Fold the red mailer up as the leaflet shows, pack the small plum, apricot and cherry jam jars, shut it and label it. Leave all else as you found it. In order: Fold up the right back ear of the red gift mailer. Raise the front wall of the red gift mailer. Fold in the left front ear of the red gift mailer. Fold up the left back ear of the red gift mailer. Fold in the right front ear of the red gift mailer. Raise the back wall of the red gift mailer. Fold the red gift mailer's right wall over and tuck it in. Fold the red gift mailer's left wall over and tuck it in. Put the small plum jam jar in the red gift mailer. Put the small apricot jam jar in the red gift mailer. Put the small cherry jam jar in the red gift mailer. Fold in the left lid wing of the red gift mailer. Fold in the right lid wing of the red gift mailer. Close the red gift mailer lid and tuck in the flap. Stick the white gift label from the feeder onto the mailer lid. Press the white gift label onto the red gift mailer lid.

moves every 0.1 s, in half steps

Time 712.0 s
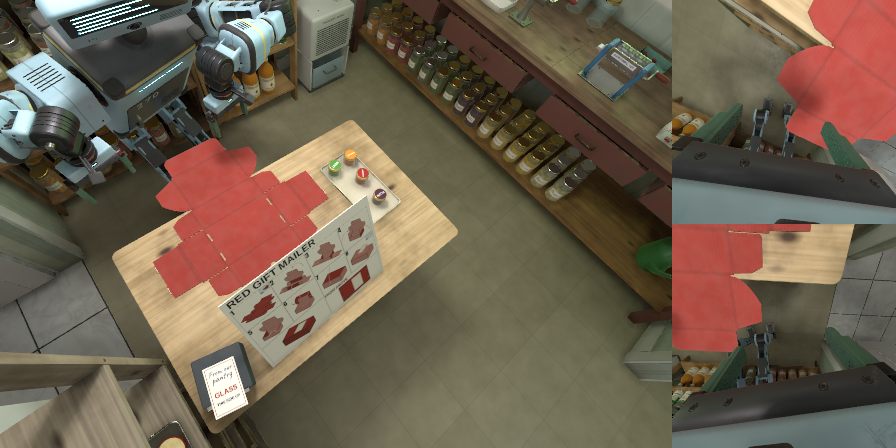C566 R369698355501600499441500419110e292648354 L435710421500600499441500419110e470667489

hold
R500494500 L500494500e503510497
R500480500e499476507 L500480500e505514491
R498464501e496456512 L498464501e502508488
R498452501499500498500e496448512 L498452501499500498500e499496487
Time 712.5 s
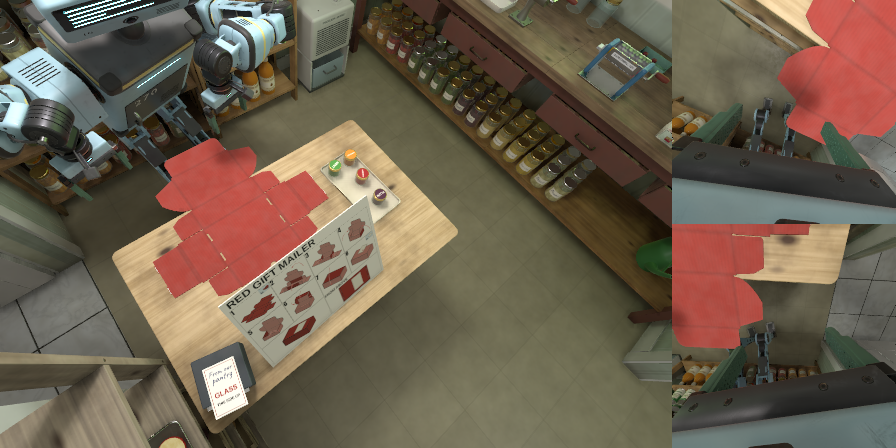C566 R369692355501600499441500419110e292643356 L435704421500600499441499419110e471668487

R500448500e498446512 L500448500e496486491
R500452500e500448511 L500452500e495480493
R500458500e501452508 L500458500e496478495
R500460500e500454506 L500460500e494478496
R500462500e500452506 L500462500e494478496
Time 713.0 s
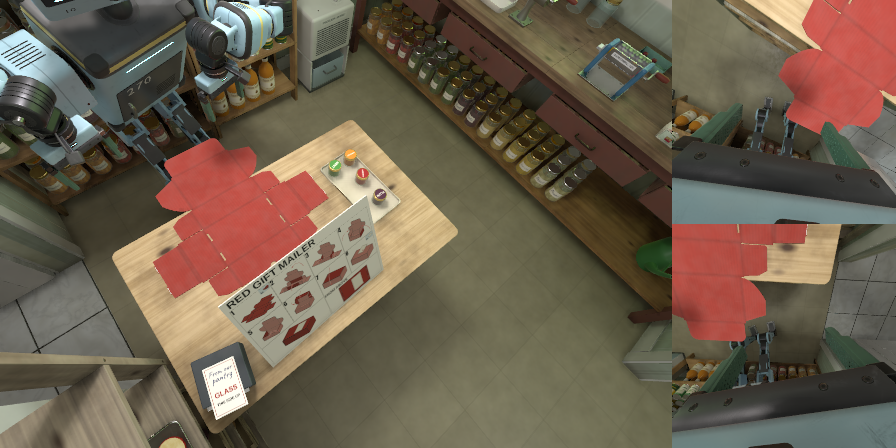C566 R369680355502600499441500419110e291630358 L435691421501600499441499419110e469663486

R500468500e502452504 L500470500e495480498
R502484499501500502500e504462500 L502484499e496490500
L502500499501500502500e499506498
hold
hold
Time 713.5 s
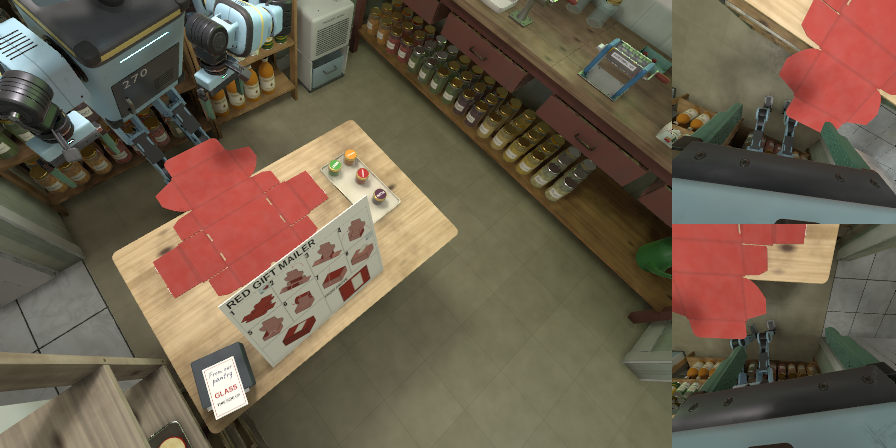C566 R369677355500600499441500419110e292622359 L435689421499600500441499419110e469662485

R500496500
hold
hold
R501500497499500498500
R503500492498496494500
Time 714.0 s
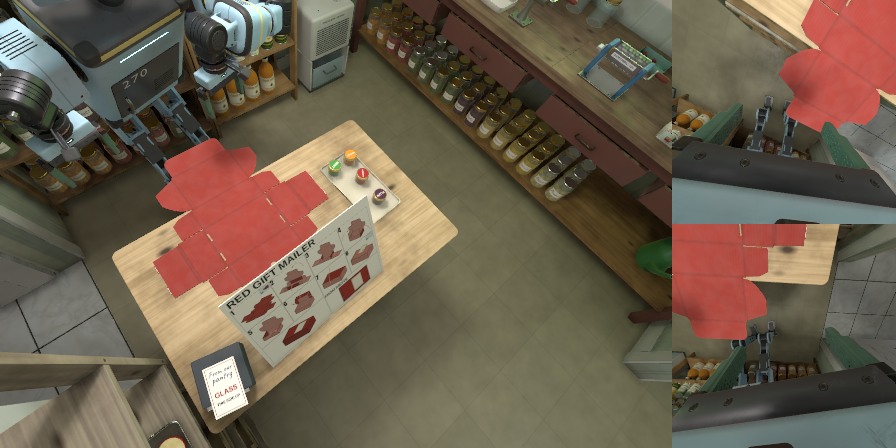C566 R370677355501600499441500419110e292623359 L435688421500600499441499419110e468662485

R506498484494494492500e491502499
R509498479491492489500e488500503
R513498475489488485500e483506501
R517498467488486481500e480514500
R518492460482484477500e476518499
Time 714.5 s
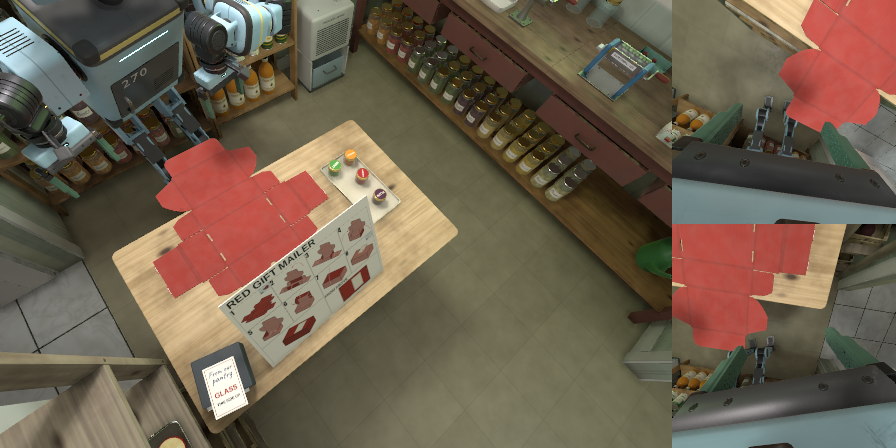C566 R373676347516598490451499413110e288624359 L435688421500600499441499419110e468661485

R521490457479480476500e473522498
R525486455476476473500e471524499
R528482452471474473500e469528498
R531476448466470471500e469530498
R531470450462468470500e468534496
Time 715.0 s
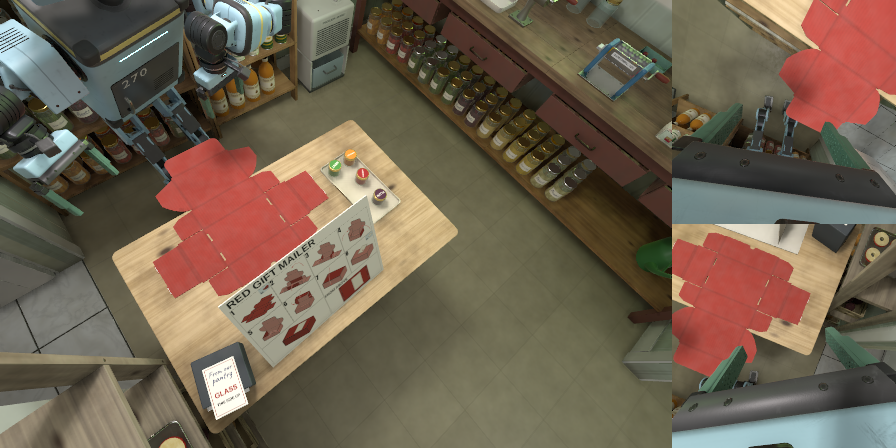C566 R380671334545585472472484405110e281632358 L435688421500600499441499419110e468661485

R532462452455466469500e470540495
R536454457450462469500e472544494
R537448463445460471500e475546493
R536440472438460471500e476550490
R537432485433460469500e480556489
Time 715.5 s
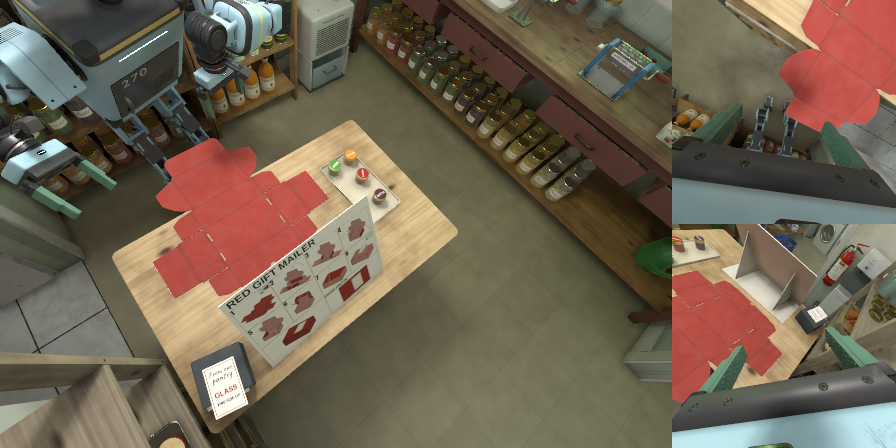C566 R390657324577549459496440420110e273643356 L435688421500600499441499419110e468661485

R537428495429460471500e486554488
R533426506423462471500e493554488
R528424516418466474500e496552486
R523426525416470474500e502554484
R519430529414472475500e506550484
